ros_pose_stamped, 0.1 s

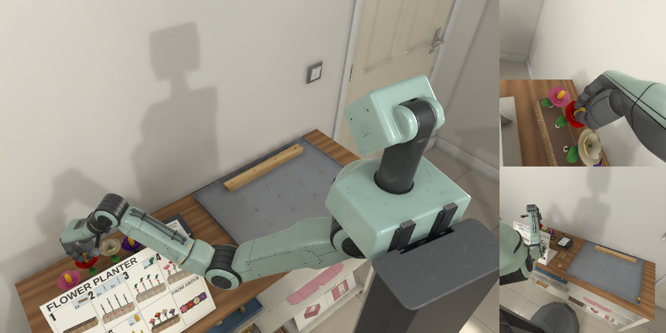R 526 605 204, 7 3 -100, 58 81 7, 3, tips 19 45 148, 31 65 150, 8 69 149, -13 51 68. Base. Camera -337 438 1215, 68 -30 -67, -41 -91 -1
pose: {position: {x: 0.5257, y: 0.6052, z: 0.2036}, orientation: {x: 0.303, y: 0.952, z: 0.028, w: 0.030}}
gripper: {position: 0.0030}
thumb: {thumb_x: 0.0193, thumb_y: 0.0448, thumb_z: 0.1482}
index: {index_x: 0.0314, index_y: 0.0648, index_z: 0.1497}
middle: {middle_x: 0.0080, middle_y: 0.0689, middle_z: 0.1493}
ring: {ring_x: -0.0134, ring_y: 0.0513, ring_z: 0.0685}
base: {forward: 0.0000, left: 0.0000, turn_left: 0.000}

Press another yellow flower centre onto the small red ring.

pose: {position: {x: 0.5257, y: 0.6050, z: 0.1925}, orientation: {x: 0.303, y: 0.952, z: 0.021, w: 0.028}}
gripper: {position: 0.0000}
thumb: {thumb_x: 0.0225, thumb_y: 0.0690, thumb_z: 0.1386}
index: {index_x: 0.0287, index_y: 0.0542, index_z: 0.1453}
middle: {middle_x: 0.0074, middle_y: 0.0561, middle_z: 0.1437}
ring: {ring_x: -0.0133, ring_y: 0.0513, ring_z: 0.0684}
base: {forward: 0.0000, left: 0.0000, turn_left: -0.001}
